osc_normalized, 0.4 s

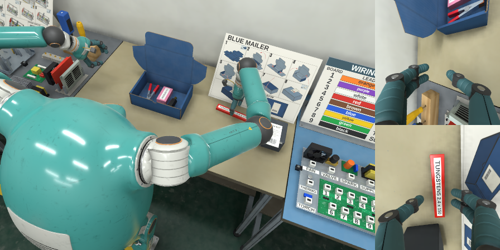R 560 -334 853, -1 -1 -100, 99 -10 -1, 53, tips 0 -36 146, 12 34 146, -12 35 146. L 483 277 986, 62 -25 -74, -76 0 -64, 34, tips 0 26 145, 12 -25 147, -12 -25 146. Base. Camera -243 -363 1734, 57 17 -80, 36 -93 5

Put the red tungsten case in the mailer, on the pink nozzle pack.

[0.015, 0.023, -0.176, 0.000, 0.000, 0.000, 0.31, 0.000, 0.022, 0.000, 0.000, -0.016, 0.004, 0.000, -0.020, 0.000, 0.000, 0.000, 0.000, 0.000, 0.000, 0.000, 0.46, 0.000, 0.000, 0.000, 0.000, 0.000, 0.000, 0.000, 0.000, 0.000, 0.000, 0.000, 0.000]
